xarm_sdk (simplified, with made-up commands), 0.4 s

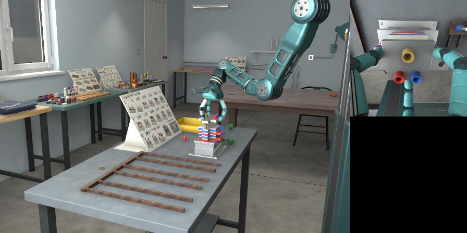R 447 -197 967, 2 -1 -100, -61 -80 0, 82, tips 0 -56 152, 46 27 152, -34 20 152. Base. Camera 233 1327 1316, 24 -94 -22, -97 -25 1
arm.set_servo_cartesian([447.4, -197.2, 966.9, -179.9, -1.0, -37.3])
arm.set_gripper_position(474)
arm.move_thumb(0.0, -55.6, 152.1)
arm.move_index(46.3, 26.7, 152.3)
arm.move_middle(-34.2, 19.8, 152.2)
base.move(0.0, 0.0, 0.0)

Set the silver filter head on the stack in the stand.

arm.set_servo_cartesian([447.7, -197.6, 959.9, -180.2, -1.4, -37.2])
arm.set_gripper_position(390)
arm.move_thumb(0.0, -30.6, 148.1)
arm.move_index(8.3, 13.7, 142.3)
arm.move_middle(-0.2, 3.8, 137.2)
base.move(0.1, 0.0, 0.0)
